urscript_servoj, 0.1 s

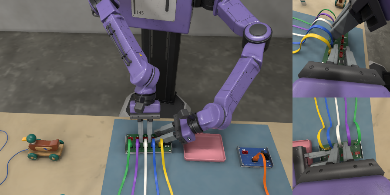R joints 106 -19 39 44 110 50 29, 677 98 860, 50 13 -86, 25 -97 0, 17. L joints 81 41 76 66 144 54 -103, 642 136 829, 21 -83 -51, -97 -25 1, 23. Torso joints 676. Camera 1124 213 1531, -67 -17 -72, -24 97 -1
servoj([1.8436, -0.3241, 0.6738, 0.7718, 1.9200, 0.8648, 0.5082]) # right
rq_move(210) # right
servoj([1.4222, 0.7219, 1.3287, 1.1515, 2.5182, 0.9465, -1.8018]) # left
rq_move(193) # left
set_torso([0.676])

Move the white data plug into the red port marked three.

servoj([1.7527, -0.3673, 0.6776, 0.5949, 1.9262, 0.9219, 0.4007]) # right
servoj([1.4126, 0.6981, 1.3122, 1.1177, 2.5080, 0.9606, -1.7981]) # left
set_torso([0.675])
